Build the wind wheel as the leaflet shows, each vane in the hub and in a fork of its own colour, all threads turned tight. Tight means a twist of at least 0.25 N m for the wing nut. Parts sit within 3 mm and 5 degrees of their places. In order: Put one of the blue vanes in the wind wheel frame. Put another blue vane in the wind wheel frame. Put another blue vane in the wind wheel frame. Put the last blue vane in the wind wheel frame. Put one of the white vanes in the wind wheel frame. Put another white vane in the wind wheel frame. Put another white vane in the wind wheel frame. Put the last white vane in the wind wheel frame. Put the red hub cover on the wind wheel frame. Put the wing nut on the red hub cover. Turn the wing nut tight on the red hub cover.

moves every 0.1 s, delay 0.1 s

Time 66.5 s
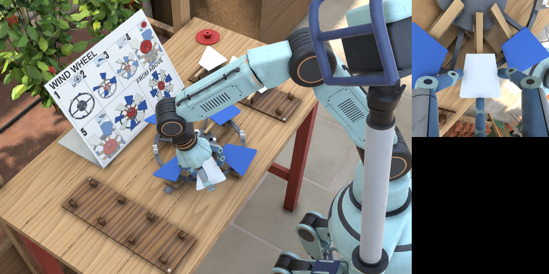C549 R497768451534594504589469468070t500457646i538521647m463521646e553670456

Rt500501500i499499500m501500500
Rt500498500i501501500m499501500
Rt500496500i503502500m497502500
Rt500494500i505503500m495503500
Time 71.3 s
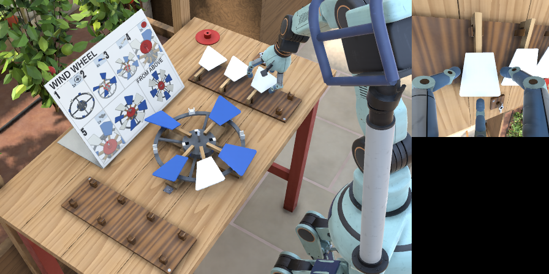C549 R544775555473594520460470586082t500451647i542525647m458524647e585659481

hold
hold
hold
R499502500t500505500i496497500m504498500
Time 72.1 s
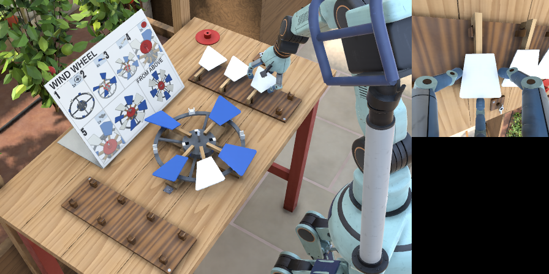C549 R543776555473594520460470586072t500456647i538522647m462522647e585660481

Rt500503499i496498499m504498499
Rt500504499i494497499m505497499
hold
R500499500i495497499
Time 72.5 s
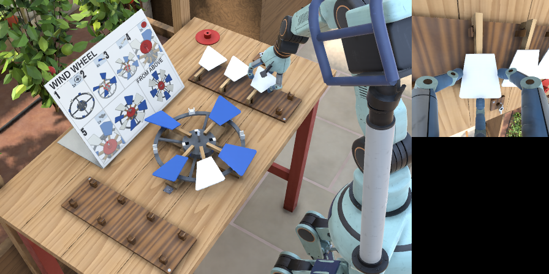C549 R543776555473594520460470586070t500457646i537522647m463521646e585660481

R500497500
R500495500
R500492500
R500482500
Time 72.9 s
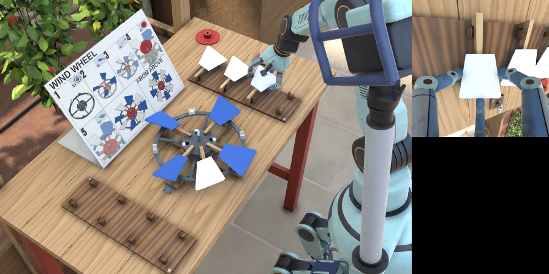C549 R543774555473594521459469586070t500457646i537522647m463521646e585659481

R500472499500499500500
R498464497500498500500
R494461495500496498500i496496499
R483465486500488496500
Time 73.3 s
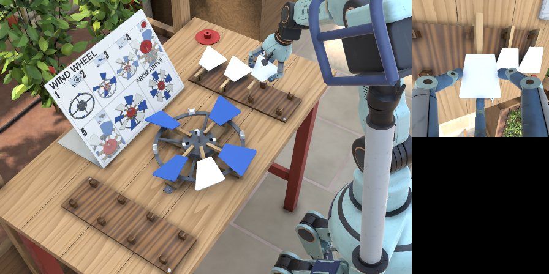C549 R542759554473594520456470585070t500457646i537521647m463521646e589656472

R472473476500479493500
R462483469500472491500
R455492463499467491500
R452497461499464492500
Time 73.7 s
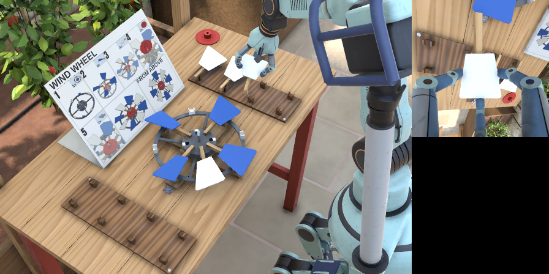C549 R527750540479597511423477560070t500457646i537521647m463521646e588655469

R452497460498464493500
R452497460497464494500
R451498459496463495500
R451498460495463497500
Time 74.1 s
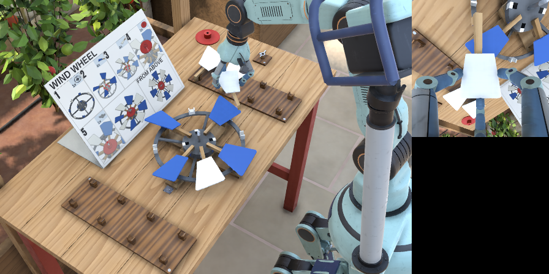C549 R509749524486599500402486517070t500457646i537521647m463521646e582658471

R451498460494463498500
R451498459494463499500
R452498460493463501500
R453498461492464502500
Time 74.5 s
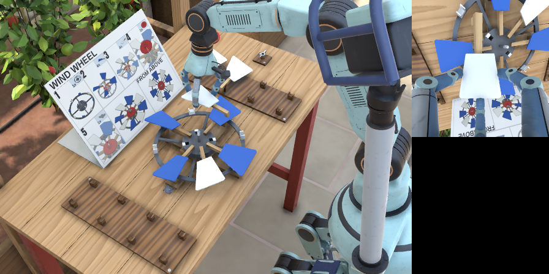C549 R485748504495599484411489457070t500457646i537521647m463521646e564666475

R452499460492464503500
R452502460492465504500
R453506461491466505500
R461516468491471505500
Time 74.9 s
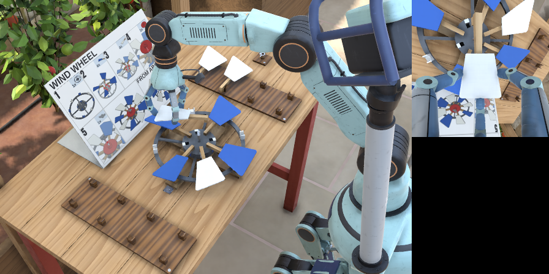C549 R465748485503596472446478419070t500457646i537521647m463521646e545681476

R470526475493478505500
R481532485495487504500
R491531493497494502500
R497521499
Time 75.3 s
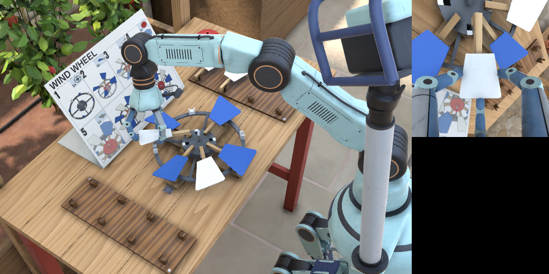C549 R456761477506594465468469411070t500457646i537521647m463521646e535693475

R500511500
R500505501
R500501501
hold
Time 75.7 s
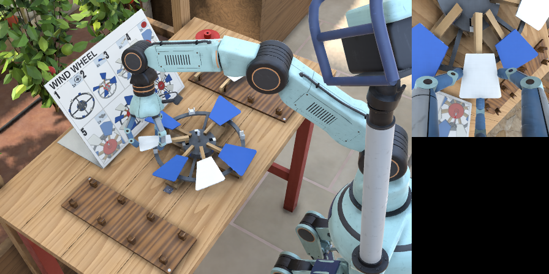C549 R456764478506594465468469411070t500457646i537521647m463521646e535694476

hold
hold
hold
hold
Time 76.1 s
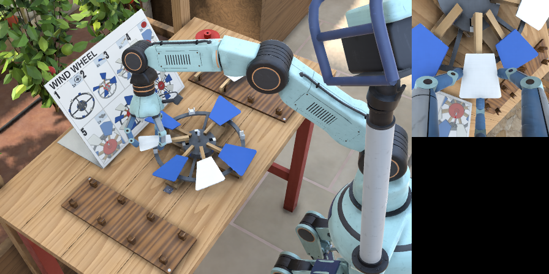C549 R456764478506594465468469411070t500457646i537521647m463521646e535694476

hold
hold
R500502500501501500500
R499503501501502500500
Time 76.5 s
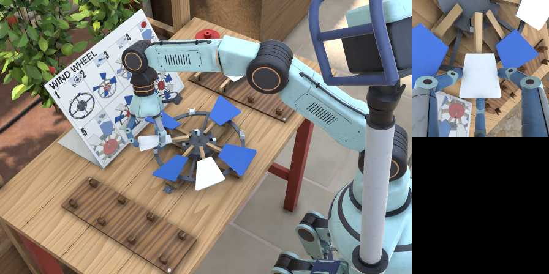C549 R456764478506594466467469411070t500457646i537521647m463521646e535694475

R499503501
hold
R501502500
R501502500
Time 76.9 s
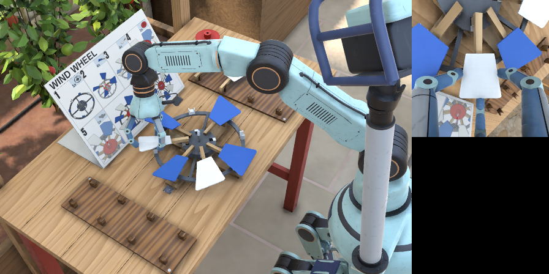C549 R456765478505594466466470411070t500457646i537521647m463521646e535694475

R500503500
R500503500
R500504500
R500504500
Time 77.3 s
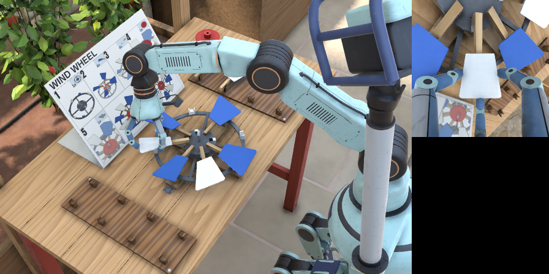C549 R456766478505594466466470411070t500457646i537521647m463521646e535694476

R500504500i496495499
R500504500
R500503500
R501502500
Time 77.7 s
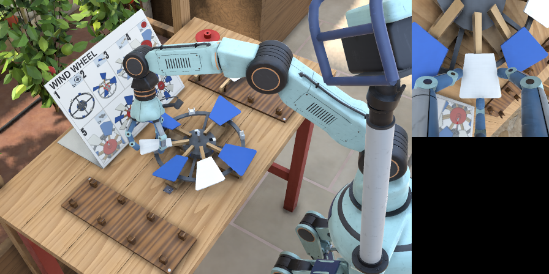C549 R456768478505594466466470411070t500457646i538520647m463521646e535694476

hold
hold
hold
hold
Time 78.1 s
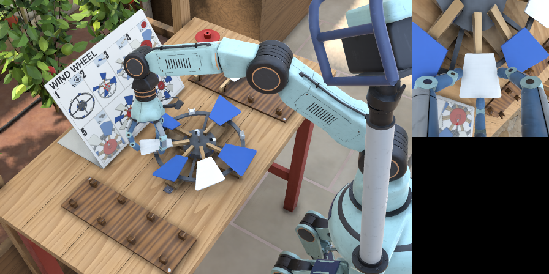C549 R456768478505594466466470411070t500457646i538520647m463521646e535694476

hold
hold
hold
Rt500502500i498498500m502499500
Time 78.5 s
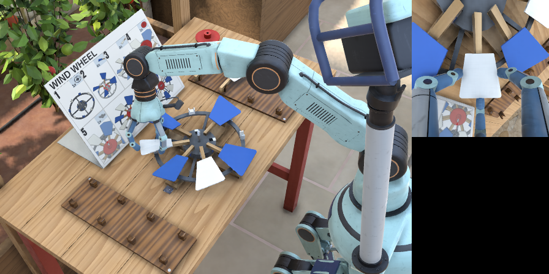C549 R456768478505594466466470411070t500457646i538520647m463521646e535694476

Rt500499500i499500500m500500501
Rt500498500i502501500m498501500
Rt500496500i504502500m496502500
Rt500494500i505503500m495503500
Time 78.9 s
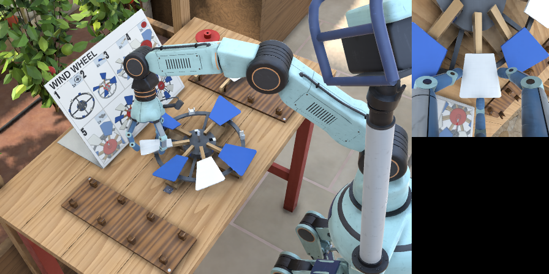C549 R456768478505594466466470411073t500455647i539521647m462522647e535694476

Rt500494500
Rt500495500i502502500
Rt500496500
R500499501
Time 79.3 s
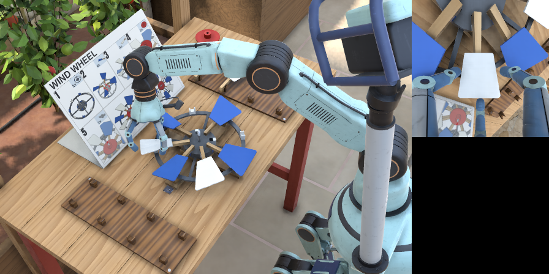C549 R456768478505594466466470411082t500451647i543524647m458524647e535694476

R499497502
R499490505
R499481508
R500471511500501500500t500501500
